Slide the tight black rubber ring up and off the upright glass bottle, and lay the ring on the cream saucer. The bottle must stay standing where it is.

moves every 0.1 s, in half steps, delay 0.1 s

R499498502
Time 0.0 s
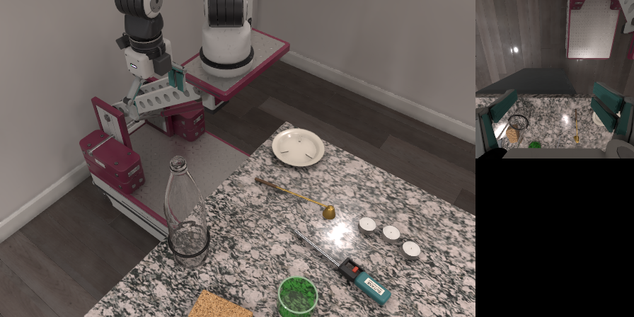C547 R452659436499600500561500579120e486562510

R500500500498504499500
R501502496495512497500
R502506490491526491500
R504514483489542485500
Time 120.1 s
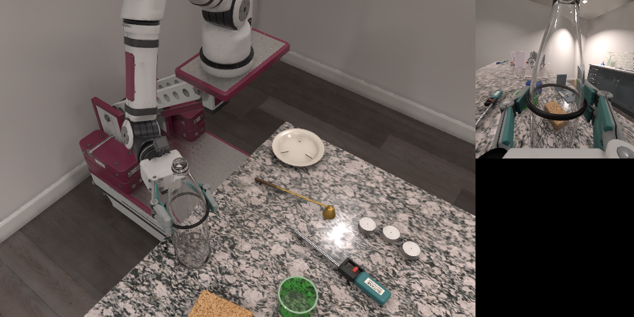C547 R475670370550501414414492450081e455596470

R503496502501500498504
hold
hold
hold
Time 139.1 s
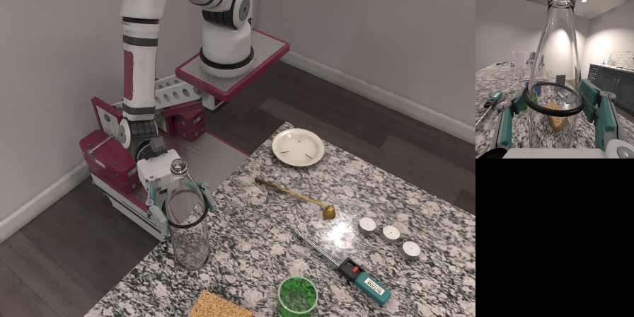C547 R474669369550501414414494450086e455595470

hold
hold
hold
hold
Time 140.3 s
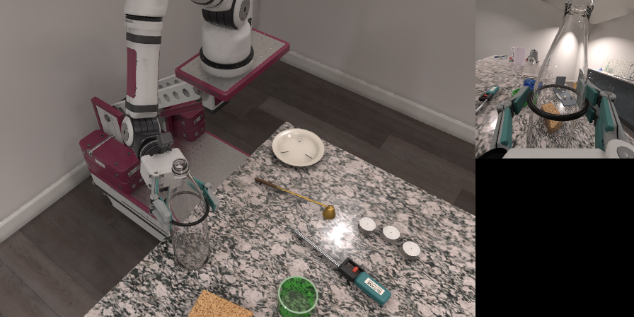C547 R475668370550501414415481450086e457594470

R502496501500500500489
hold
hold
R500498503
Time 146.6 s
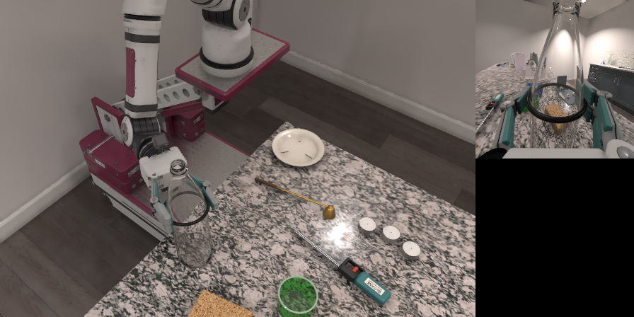C547 R475668369550501414414497450080e456594471

hold
hold
hold
R499494502495500507500
R499494502491500513500
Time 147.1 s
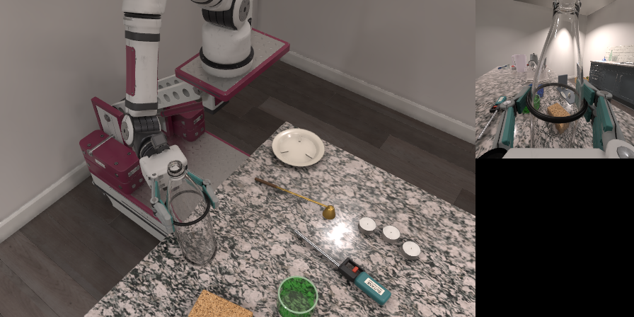C547 R476667370550502414414501450080e456593471

R499492502492500511500
R500494503497500505510
R500494503500500500505
R500498503
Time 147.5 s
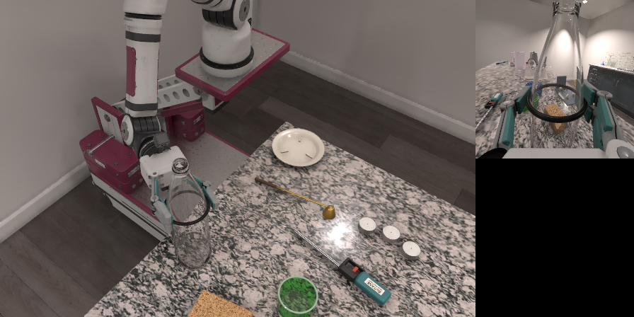C547 R475667369550501414414492450084e456594471

hold
hold
hold
hold
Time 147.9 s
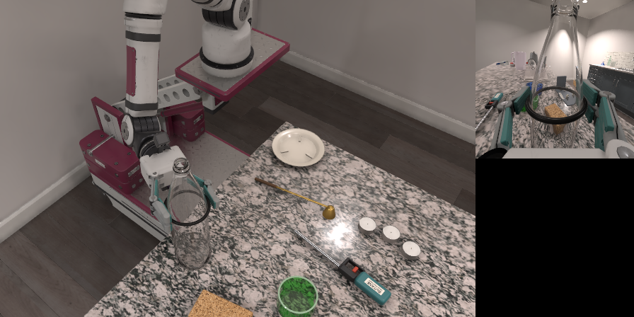C547 R476667369550501414414492450085e456594471

hold
R498498503495500507500
R498500503490500515500
R499502504489500519500
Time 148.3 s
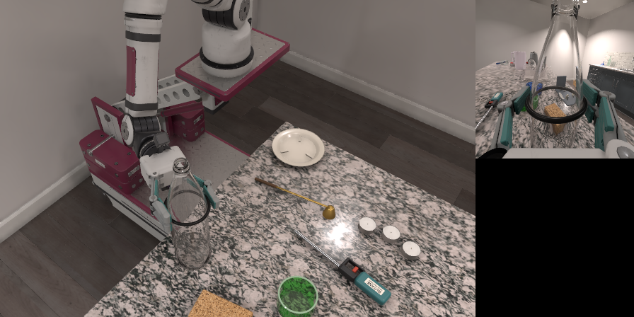C547 R475667370550501414414490450085e456594471

R500502503490500518500
R502500501492500511500
R502500501495500507500
R499498502498500503500
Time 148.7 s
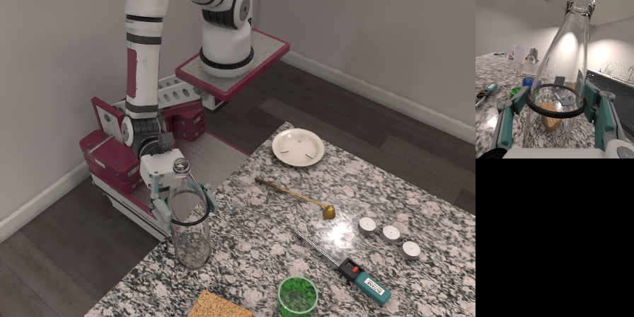C547 R475668370550501413416476451085e457594470

hold
hold
R500496503500500500489
hold
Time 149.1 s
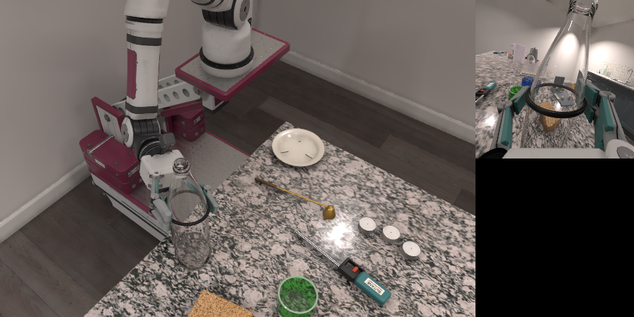C547 R475669370550501413416475451085e457595470

hold
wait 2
R500496503500500500493
R500498503502500497500
R500498503508500489504
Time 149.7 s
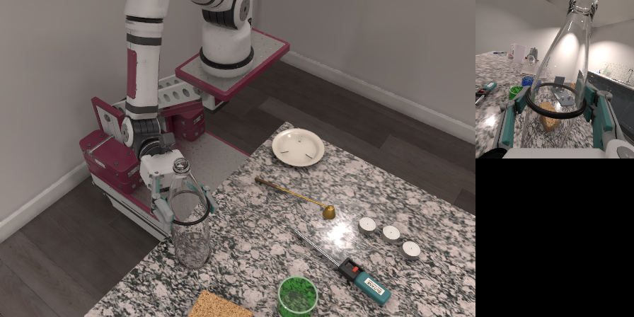C547 R475669370550501413416475451080e457594470

R502498504512500479500
R502496504513500478504
R503494502511500481500
R503490502511500481500
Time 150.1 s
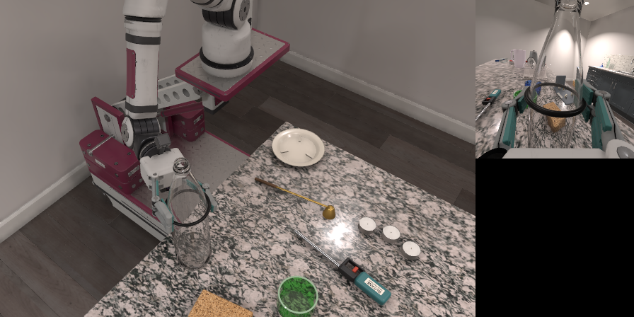C547 R475669370550501413414489450077e456594470

R502490504511500481500
hold
hold
hold
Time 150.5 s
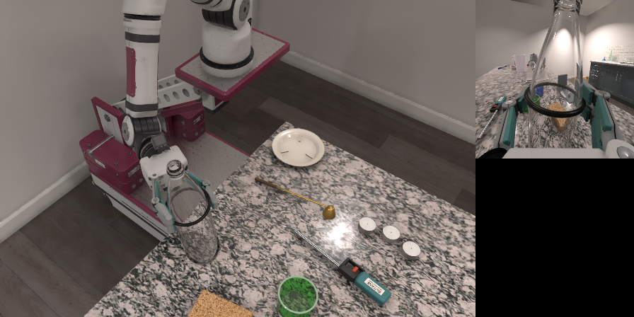C547 R476668370550501413413501450076e456594471

R499492502492500511500
R499492502486500524500
R500494503489500519500
R500494503495500507510
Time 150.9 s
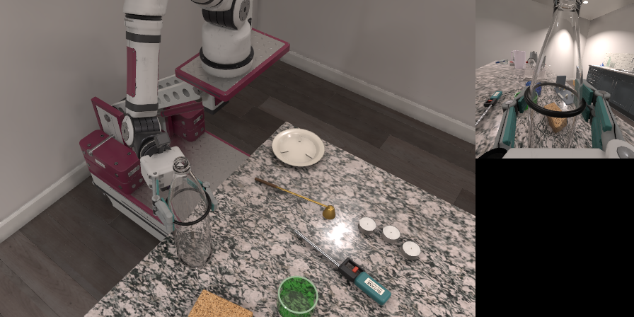C547 R475668370550501413414488450076e457594471

R500496503500500500508
hold
hold
hold
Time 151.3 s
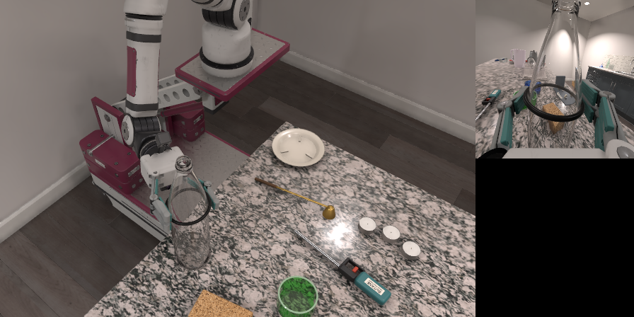C547 R475668370550501413414487450085e457594471

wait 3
R499498502501500498507
R497498500502500494500
R496500499505500489500
R496500499508500486500
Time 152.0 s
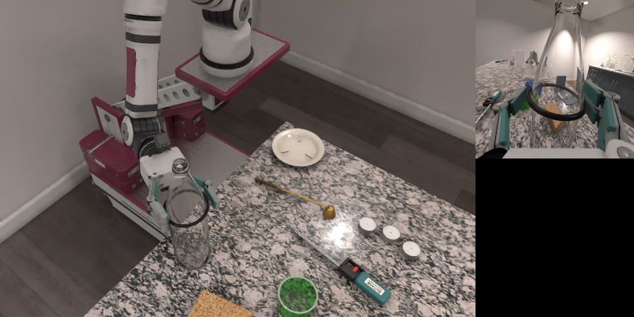C547 R475668370550501413414490450092e456594471

R497498500505500489500
hold
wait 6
R502498504
R504498505500500500494
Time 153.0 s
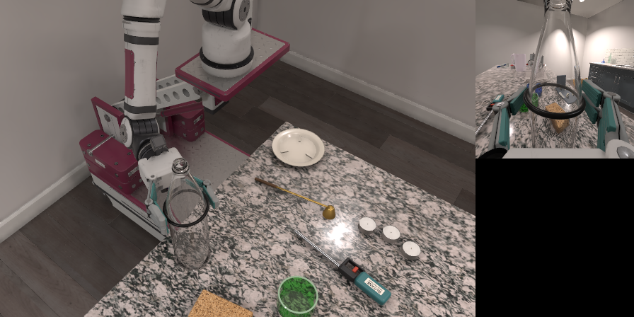C547 R475668369550501413414497450092e455595470

hold
hold
hold
R500496503499500502500
R499494502494500513500
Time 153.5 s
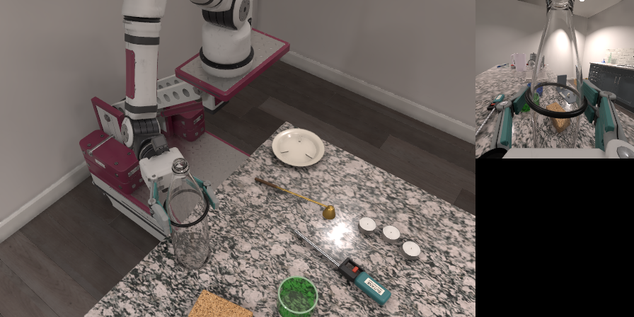C547 R475669370550501413414497450086e456595470

R499494502487500522500
R499494502483500527500e503500500
R500496500483500527500
R500494500488500521500
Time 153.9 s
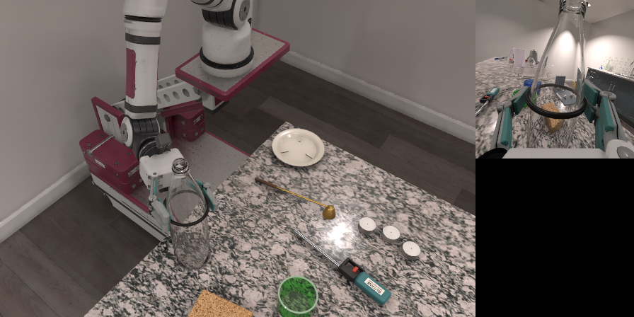C547 R475668369550501413415481451086e456594470

R500494503492500514500
hold
hold
hold
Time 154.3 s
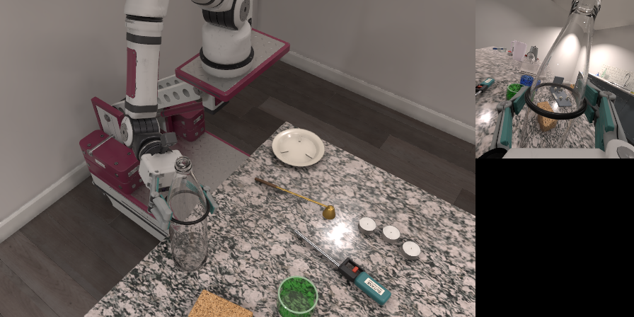C547 R475668369550501413418469452086e457594470

R499494502499500502484
hold
hold
hold
hold
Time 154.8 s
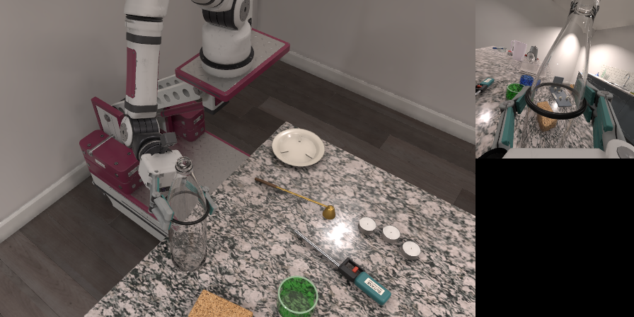C547 R475668369550501413418468452081e457594470

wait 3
R500496503498500499510
R500496503498500499505
R500496503500500500500
hold
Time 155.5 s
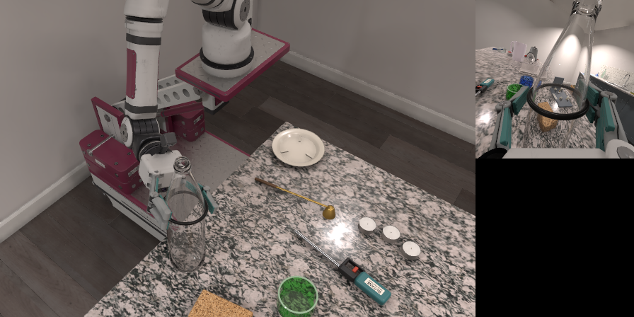C547 R475668369550501413418469452085e457595470

R500496503501500498500
R499494502503500495500
R499494502505500493485
hold
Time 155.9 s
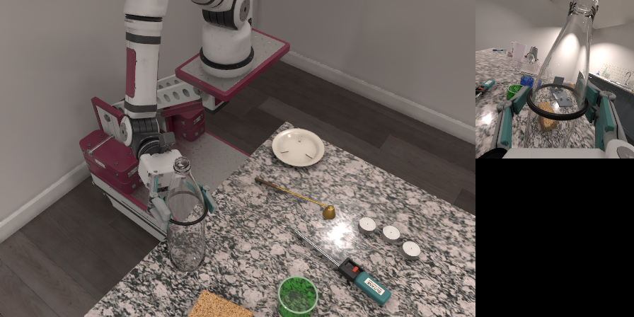C547 R474668369550501413417472452083e457594470

hold
hold
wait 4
R496498499501500496500
R491498496503500492500
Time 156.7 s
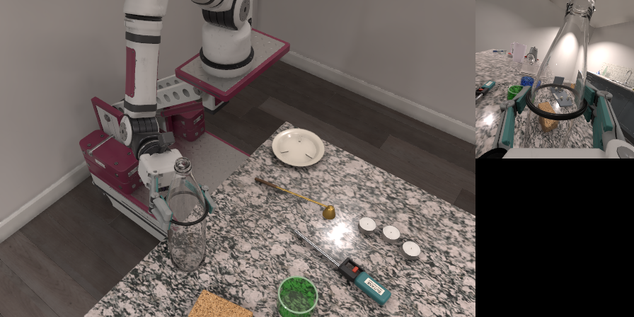C547 R474668369550501413417473452080e457594470

R494498498504500491500
R499498502504500491500
R500498503507500490500
R500500503508500489500
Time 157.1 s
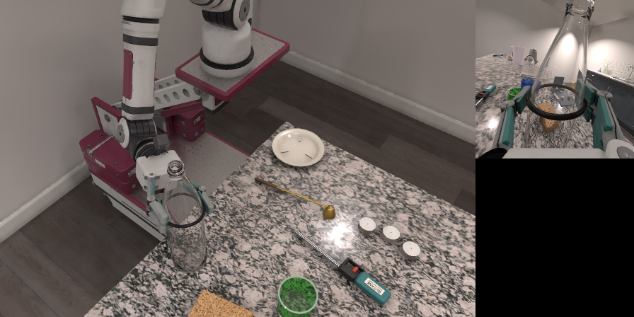C547 R473668368550500414415479451080e456595470

R502500504509500487500
R504502505510500485500
R505504506510500482500
R505506506510500482500
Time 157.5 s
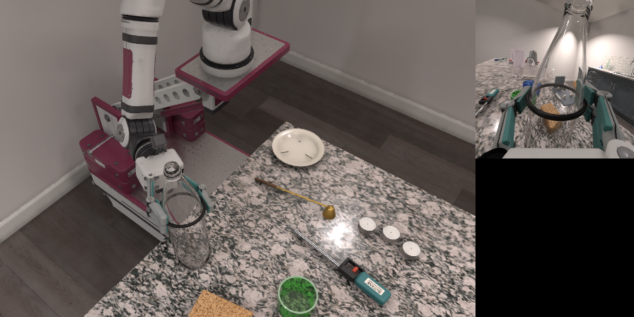C547 R473668368550501414414487450080e455595470

R504506505509500487500
hold
hold
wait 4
R505504503504500498500
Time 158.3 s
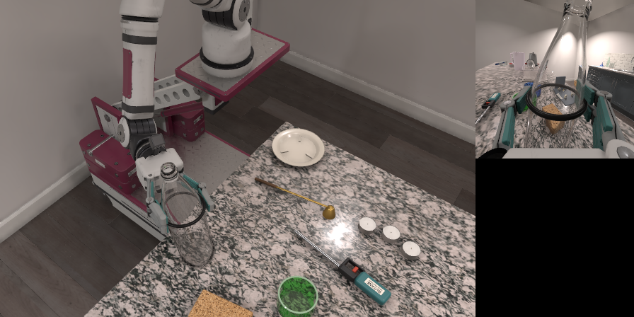C547 R473667369550500413414492450080e455595471

R505502503500500503500
R504502505497500508500
R499502504495500511500
R496502502495500511500
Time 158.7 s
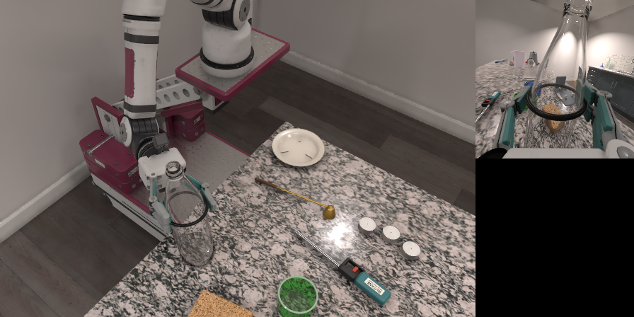C547 R475668369550500414414488450079e456595471

R496500502496500509500
hold
R496500502498502503510
R499500502499500502506
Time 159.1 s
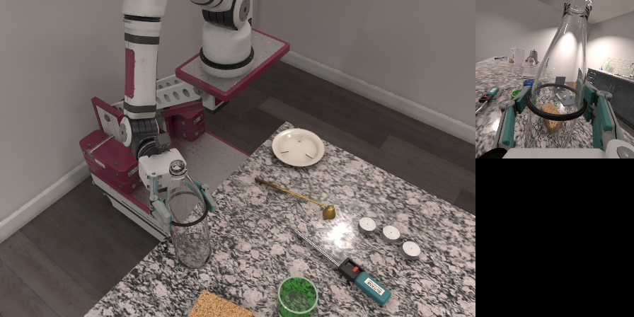C547 R475668369550501414415483450080e456595470

R500498503
R500496503
hold
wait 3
R500496503500502500516
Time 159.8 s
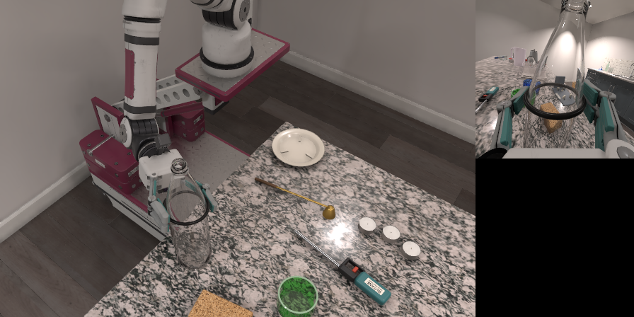C547 R475668369550501414415482450086e456595470

hold
R500496503500500500500
hold
R499494502505500493500
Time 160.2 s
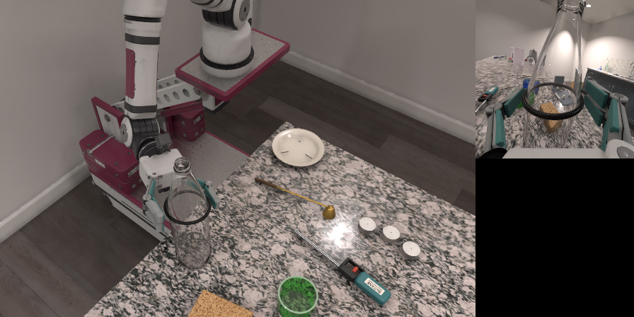C547 R475668369550501413415482451102e456595470

R499490502510500482500
R497488500514500476500
R497488500516500474500
R499486502514498473500
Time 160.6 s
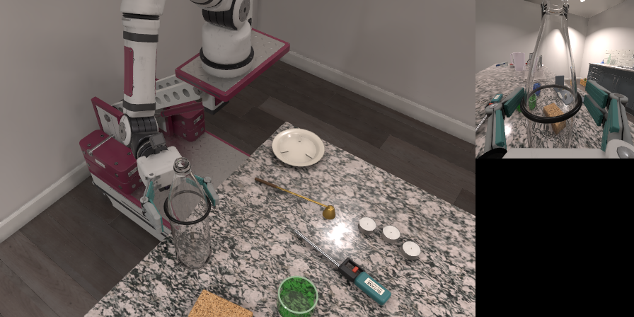C547 R474667369550501413413498450102e455594471

R499486502514498473500
R497488500516500474500
R497488500516500474500
R497486500516500474500
